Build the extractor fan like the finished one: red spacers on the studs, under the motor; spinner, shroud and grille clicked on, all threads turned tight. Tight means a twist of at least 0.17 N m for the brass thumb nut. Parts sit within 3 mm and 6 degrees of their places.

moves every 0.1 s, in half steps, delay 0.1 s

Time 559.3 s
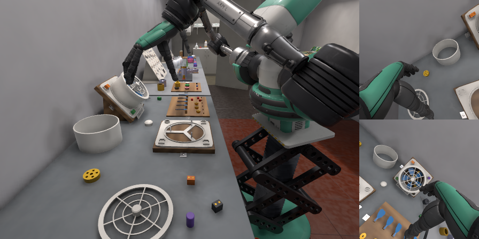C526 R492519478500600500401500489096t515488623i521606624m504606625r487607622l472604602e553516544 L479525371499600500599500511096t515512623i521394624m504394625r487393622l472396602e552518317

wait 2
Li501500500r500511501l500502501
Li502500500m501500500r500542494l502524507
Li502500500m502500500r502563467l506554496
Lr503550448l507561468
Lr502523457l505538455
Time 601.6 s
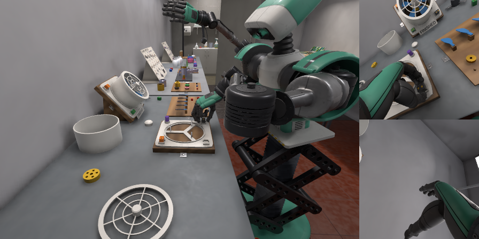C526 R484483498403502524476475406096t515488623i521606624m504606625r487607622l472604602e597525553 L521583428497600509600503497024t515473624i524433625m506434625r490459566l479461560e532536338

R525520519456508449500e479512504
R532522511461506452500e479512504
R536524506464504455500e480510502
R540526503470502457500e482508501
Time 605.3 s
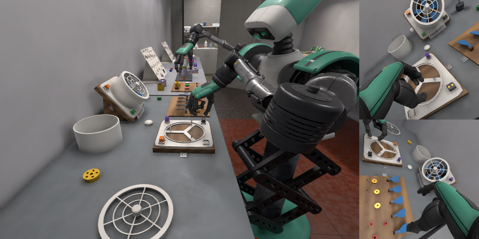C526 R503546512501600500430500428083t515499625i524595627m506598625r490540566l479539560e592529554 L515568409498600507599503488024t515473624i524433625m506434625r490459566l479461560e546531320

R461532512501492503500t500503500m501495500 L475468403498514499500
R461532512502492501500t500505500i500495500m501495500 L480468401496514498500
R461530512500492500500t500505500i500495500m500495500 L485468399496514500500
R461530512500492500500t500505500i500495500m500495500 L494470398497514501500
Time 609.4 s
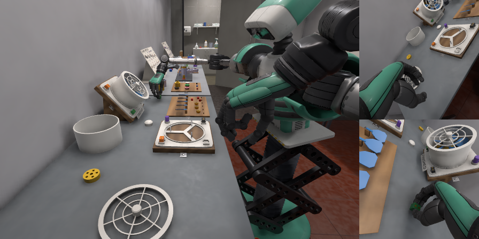C526 R463588524500600500454500411010t515534624i524559625m506559625r490540562l479539556e554542547 L528545329500600500588500452024t515473624i524433625m506434625r490459566l479461560e622534302

R500470500t502519493i497490497m499490496r500500497l500500498
R500474500t502517494i498491497m500491496l500500498e502488501
Rt502515495i498491497m500492497r500501497l500500498
Rt501513496i499492497m500493497l500501498
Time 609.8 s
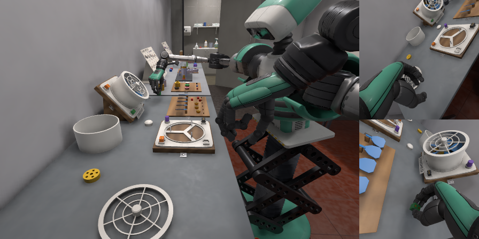C526 R463582524500600500454500411011t515533624i524559625m506559625r490540559l479540553e554540547 L528545329500600500588500452024t515473624i524433625m506434625r490459566l479461560e622534302

Rt501512496
R500500500t501511497i499493498m500494498r499501499l500501499
R502488496t501510497i499494498l500501499
R503466493t501513496r500501499
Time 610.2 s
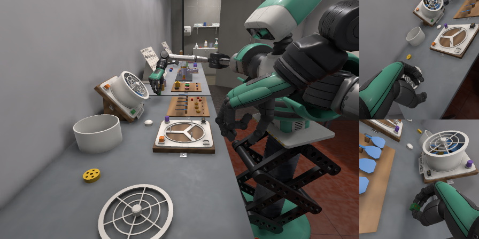C526 R463582524500600500454500411012t515532624i524559625m506559625r490541557l478541552e554540547 L528545329500600500588500452024t515473624i524433625m506434625r490459566l479461560e622534302

R512450477500492500500t501512496r500502499
R524448447500476500500t501511497
R536462418500462500500
R543482401500456500500
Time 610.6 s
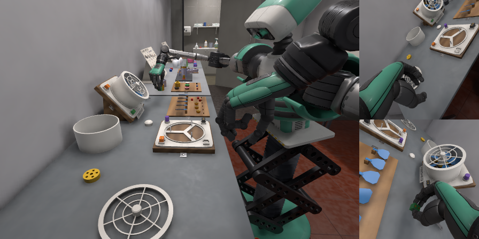C526 R466573516500600500464500407012t515532624i524559625m507559625r490543556l478541551e554538547 L528545329500600500588500452024t515473624i524433625m506434625r490459566l479461560e622534302

R545496395498456499500
R547500396498454499500
R547500396498454499500e474504485
R545500395498454499500e467504480
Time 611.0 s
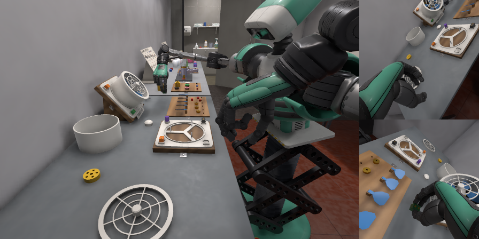C526 R476571495500600500495500400012t515532624i524558625m507559625r490543556l478541551e551539545 L528545329500600500588500452024t515473624i524433625m506434625r490459566l479461560e622534302

R546500393498456499500e462504476
R546502393499456497500e455508468
R545500395498454499500e454508466
R545500395498454499500
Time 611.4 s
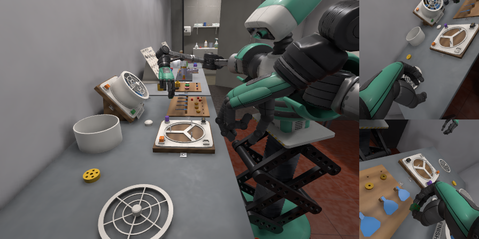C526 R485571473501600499528499404012t515532624i524558625m507559625r490543556l478541551e543540541 L528545329500600500588500452024t515473624i524433625m506434625r490459566l479461560e622534302

R547500396500456500500
R545498395500456500500
R545500395498454499500
R545500395498454499500e442504424
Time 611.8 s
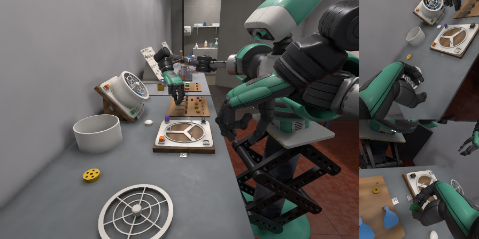C526 R494571451501600499557499418012t515532624i524558625m507559625r490543556l478541551e532543530 L528545329500600500588500452024t515473624i524433625m506434625r490459566l479461560e622534302

R545500395499456497500e445500417
R545500395501456498500e449500408
R546500393500456500500e455502399
R548500394498456499500e461498395
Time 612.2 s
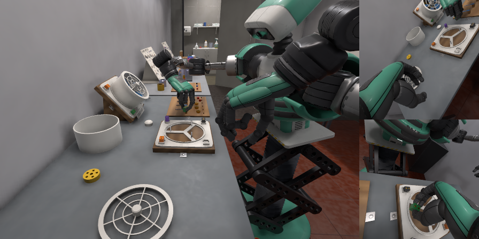C526 R504572429503600500581498441012t515532624i524558625m507559625r490543556l478541551e520543513 L528545329500600500588500452024t515473624i524433625m506434625r490459566l479461560e622534302

R547500396498456499500
R545500395498454499500
R546500393498454499500e487488374
R548502394500454500500e498468374
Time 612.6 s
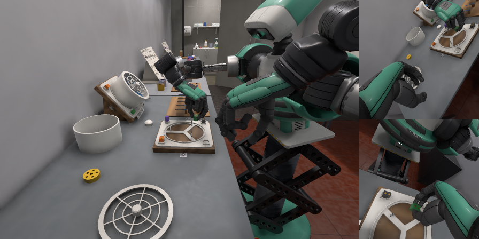C526 R513571407504600500595497470012t515532624i524558625m507559625r490543556l478541551e513543489 L528545329500600500588500452024t515473624i524433625m506434625r490459566l479461560e622534302

R541512411499462502500e505472392
R528532438497474501500e509496426
R514546467498486499500e507516462
R503542488e503518486
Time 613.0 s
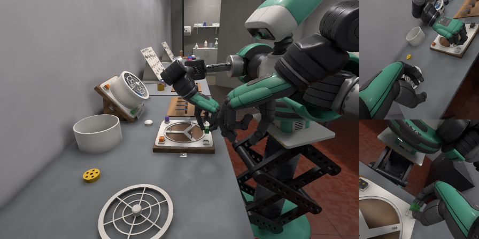C526 R520576390503600501600497494012t515532624i524558625m507559625r490543556l478541551e514539467 L528546328500600500588500452024t515473624i524433625m506434625r490459566l479461560e622534302

R501530498
R500514500
hold
Rt502512496i499495498
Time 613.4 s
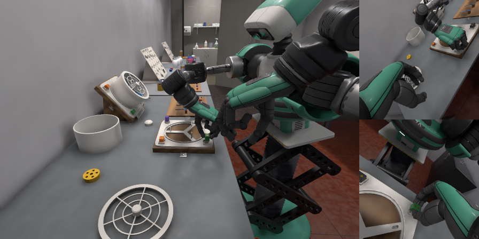C526 R520581390504600500600496495012t515532624i524558625m507559625r490543556l478541551e514542466 L528545329500600500588500452024t515473624i524433625m506434625r490459566l479461560e622535302

hold
R498500499500502500500
R496502494497504501500t502514496i499493498m499493497
R495502491496504500500t502516495i498491497m499492496
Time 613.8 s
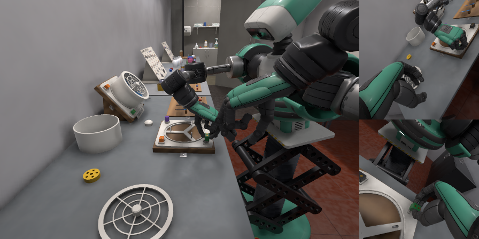C526 R520581389504600500600496494011t516533624i524559625m507559625r490543556l478541551e514542466 L528545329500600500588500452024t515473624i524433625m506434625r490459566l479461560e622534302

Rt502517495
R499500497
Rt501516495
hold
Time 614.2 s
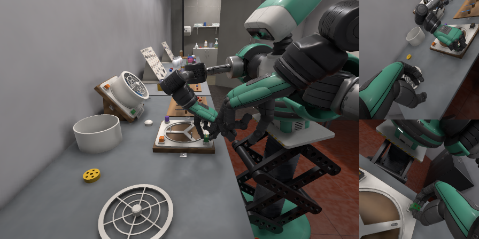C526 R519582388504600498600496493011t516533624i523559625m506558625r490543556l478541551e514542466 L528545329500600500588500452024t515473624i524433625m506434625r490459566l479461560e622534302

R500500500500498500500t501514496i499492498m500494497
R500502500501492498500t501513496i499493498e502490490
R501502498501490498500e503486488
Rt501511497i499494498m500495498
Rt500510497
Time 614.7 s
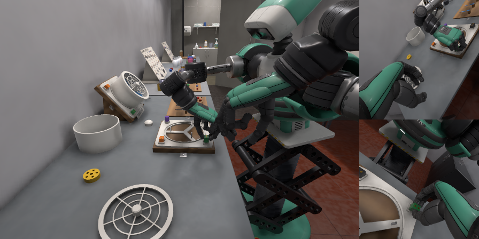C526 R519582388504600499600495497011t516533624i524559626m506559625r490543556l478541551e515541464 L528545329500600500588500452024t515473624i524433625m506434625r490459566l479461560e622534302

Ri499495498
Rt500509497m499496498
R499500502501500503500
R499500502505500504500t501510497m500495498
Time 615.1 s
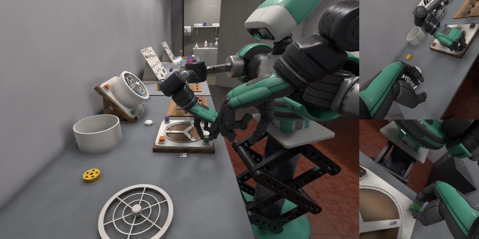C526 R519582388505600499600495498012t516532624i523559625m506559625r490543556l478541551e515541464 L528545329500600500588500452024t515473624i524433625m506434625r490459566l479461560e622534302

R500500500507502505500t501514496i499493498m500494497e500484496
Rt501518494i499491497m500492496
R500500500
hold
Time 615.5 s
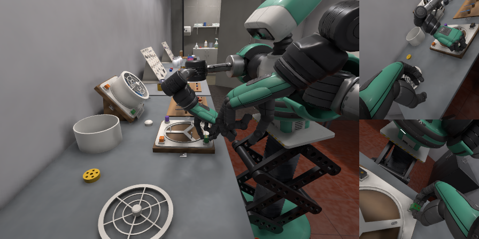C526 R519582388502600502600498497011t516533624i524559625m506559625r490543556l478541551e515538463 L528546329500600500588500452024t515473624i524433625m506434625r490459566l479461560e622535302

Rt501517495m499492497
R500502500
R500506500499500497500t501515495i498492497m499493497
R500506500498502495500t501514496i499493498
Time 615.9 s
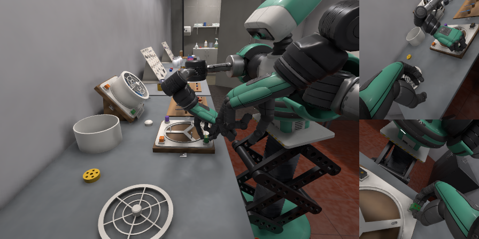C526 R519582388502600502600498497011t515533624i524559625m506559625r490543556l478541551e515539463 L528545329500600500588500452024t515473624i524433625m506434625r490459566l479461560e622534302

Rt501511496i499494498m500494497
R500504500t501511497m500494498
Rt501510497m500494498
Rt501512496m499493497
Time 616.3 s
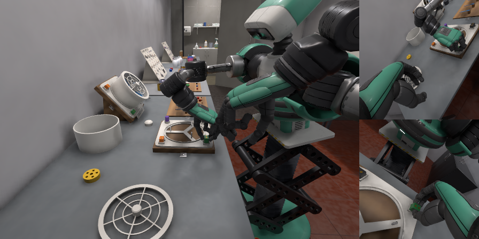C526 R519583388504600501600496496011t515533624i524559625m506559625r490543556l478541551e515539464 L528545329500600500588500452024t515473624i524433625m506434625r490459566l479461560e622534302

Ri499493498
R503504499e500492500
R503504499499500497500t502514496i498492497m500492496e500490504
R499504502494502493500t502516495m500491496e498496510
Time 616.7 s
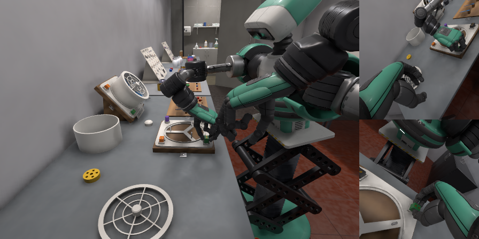C526 R519583388504600501600496496011t515533624i524559626m506559626r490543556l478541551e515539464 L528545329500600500588500452024t515473624i524433625m506434625r490459566l479461560e622534302

R497502503491504490500i498491497
hold
hold
hold
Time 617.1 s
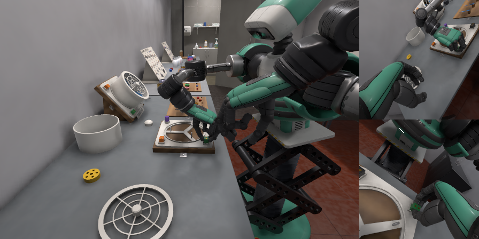C526 R519584388509600497599491494011t516532624i523559625m506558625r490543556l478541551e514539466 L528545329500600500588500452024t515473624i524433625m506434625r490459566l479461560e622534302

Rt501515495i499492497m499493496
hold
R500500500t501514496i499493498m500493497
R500504500t501516495i499493497m500493497
